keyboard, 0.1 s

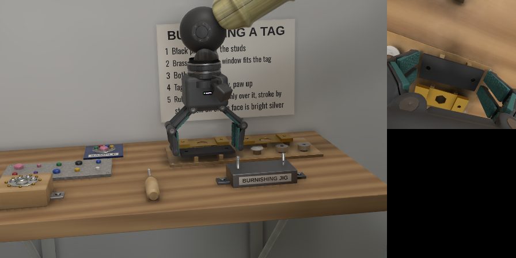R 15 313 1080, 0 100 0, -98 0 -18, 112. Camera 334, -1 24 97, 100 3 0

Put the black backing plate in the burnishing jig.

> x18
